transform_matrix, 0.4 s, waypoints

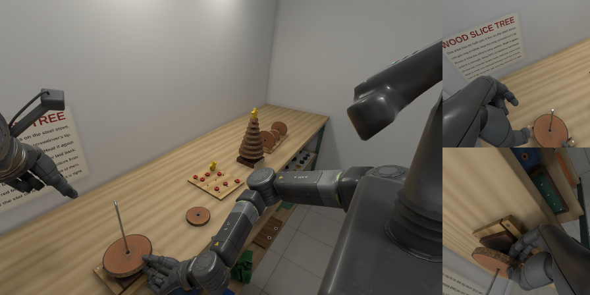R 503 87 62, 96 26 10, 9 4 -100, 9, tips 14 34 124, 24 57 125, 6 58 126, -10 43 56, -22 42 51. L 551 195 364, -4 -40 -91, -100 10 0, 26, tips 15 -18 124, 15 -76 126, 6 -44 74, -10 -40 66, -21 -39 59. Base. Camera 91 305 646, 53 -71 -46, -80 -60 2
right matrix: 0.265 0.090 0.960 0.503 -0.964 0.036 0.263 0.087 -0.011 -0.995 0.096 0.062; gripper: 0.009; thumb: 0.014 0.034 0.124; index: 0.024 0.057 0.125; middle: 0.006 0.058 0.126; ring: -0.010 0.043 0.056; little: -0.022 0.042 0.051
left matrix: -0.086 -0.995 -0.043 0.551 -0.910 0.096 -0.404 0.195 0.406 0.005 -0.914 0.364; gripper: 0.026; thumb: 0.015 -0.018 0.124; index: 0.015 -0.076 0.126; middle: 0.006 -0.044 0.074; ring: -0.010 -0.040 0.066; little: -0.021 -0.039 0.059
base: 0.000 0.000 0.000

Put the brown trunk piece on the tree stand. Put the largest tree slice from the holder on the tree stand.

right matrix: 0.264 0.091 0.960 0.500 -0.964 0.036 0.262 0.085 -0.010 -0.995 0.097 0.061; gripper: 0.014; thumb: 0.014 0.032 0.124; index: 0.024 0.061 0.125; middle: 0.006 0.062 0.126; little: -0.021 0.042 0.051
left matrix: -0.088 -0.995 -0.044 0.551 -0.909 0.098 -0.404 0.195 0.406 0.004 -0.914 0.364; thumb: 0.014 -0.019 0.124; index: 0.015 -0.075 0.126; middle: 0.006 -0.044 0.073
